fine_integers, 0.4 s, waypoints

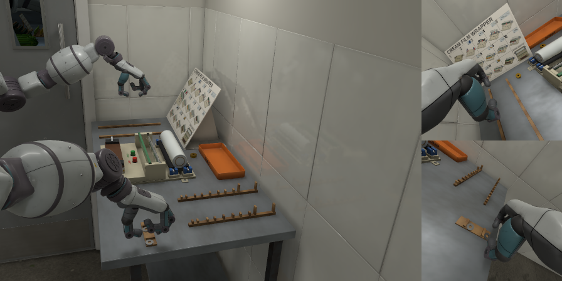R 632 -299 834, 0 0 -100, 100 1 0, 19, tips 24 31 133, 25 85 135, 9 55 93. L 684 544 973, -1 -1 -100, -100 -1 1, 24, tips 24 -27 133, 25 -89 135, 9 -54 93. Base. Camera 523 -1140 1476, 28 88 -39, 96 -28 5
63229,-29887,83447,22088,22285,12,1880,2415,3075,13335,2526,8537,13532,884,5453,9276,68378,54386,97293,22258,-22039,1,2373,2417,-2730,13343,2492,-8863,13481,860,-5424,9295,0,0,0

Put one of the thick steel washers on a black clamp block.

63309,-29663,80505,22045,22343,35,1941,2422,3019,13395,2508,8495,13522,884,5463,9242,68434,54411,97329,22259,-22039,14,2336,2421,-2786,13321,2466,-8873,13519,860,-5437,9319,6,4,0
